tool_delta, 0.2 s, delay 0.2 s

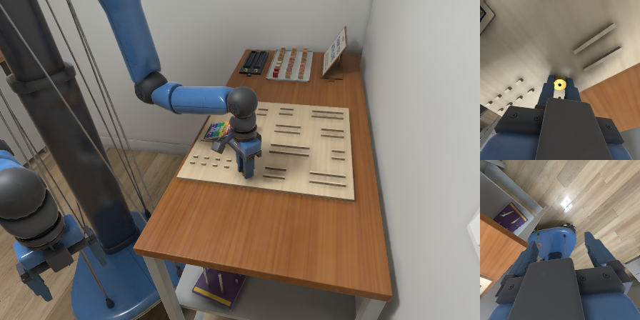R -343 536 320, 0 100 0, -75 0 -66, 94. L -12 602 675, 0 100 0, 52 0 -86, 24. Base. Camera 626, -3 64 77, 100 5 0

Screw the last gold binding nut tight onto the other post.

R500500500 L511485468500500471497 B500500500
